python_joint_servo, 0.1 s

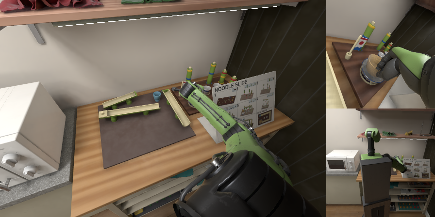R joints 12 51 88 -83 71, 480 -612 102, 7 -27 -96, 26 -92 28, 0, tips 15 39 124, 25 52 126, 6 54 125, -10 43 56. Torso joints 715. Base. Head -40 45. Camera 113 -53 643, 54 -45 -70, -64 -77 0
arm.servo_j([0.211, 0.891, 1.530, -1.449, 1.236])
arm.gripper.move(0.000)
arm.move_thumb(0.015, 0.039, 0.124)
arm.move_index(0.025, 0.052, 0.126)
arm.move_middle(0.006, 0.054, 0.125)
arm.move_ring(-0.010, 0.043, 0.056)
torso.move(0.715)
base.move(0.000, 0.000, 0.000)
head.move(-0.696, 0.782)

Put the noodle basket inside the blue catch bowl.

arm.servo_j([0.189, 0.900, 1.532, -1.429, 1.246])
arm.move_thumb(0.018, 0.056, 0.118)
arm.move_index(0.022, 0.043, 0.122)
arm.move_middle(0.006, 0.045, 0.121)
arm.move_ring(-0.010, 0.042, 0.056)
